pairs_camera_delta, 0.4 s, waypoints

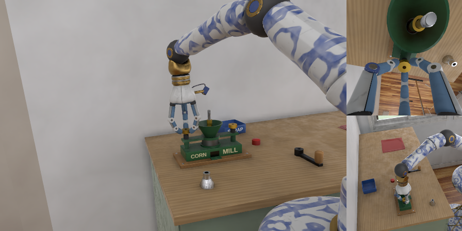R 41 43 889, 10 97 23, -8 24 -97, 27, tips 0 -21 147, 20 10 148, -18 12 147. Base. Camera 369, -8 -97 -23

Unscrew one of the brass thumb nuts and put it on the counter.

position x=+0 y=-2 z=-1 rotation rx=+5.8 ry=+52.1 rz=+12.6 grip=+7 thumb thumb_x=+0 thumb_y=-4 thumb_z=+0 index index_x=+1 index_y=+2 index_z=-1 middle middle_x=-3 middle_y=+1 middle_z=+0 | base forward=+0 left=+0 turn_left=+0.0
